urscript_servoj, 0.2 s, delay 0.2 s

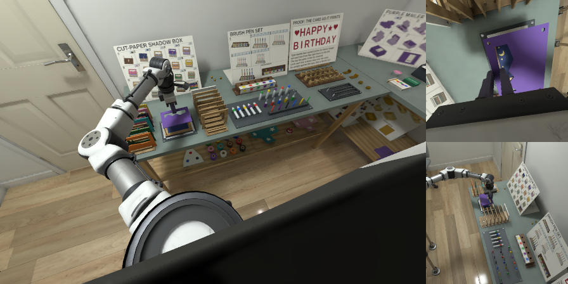R joints -35 80 81 76 -79 -95 51, 850 -30 89, 1 -2 -100, -100 2 -1, 15. Torso joints 667. Base. Camera 238 -24 641, 54 -19 -82, -33 -94 0
servoj([-0.6182, 1.3928, 1.4218, 1.3352, -1.3724, -1.6511, 0.8931])
rq_move(221)
set_torso([0.667])
set_base([0.000, 0.000, 0.0000])

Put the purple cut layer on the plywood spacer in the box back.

servoj([-0.6054, 1.3489, 1.4695, 1.2855, -1.3405, -1.5866, 0.9212])
rq_move(255)
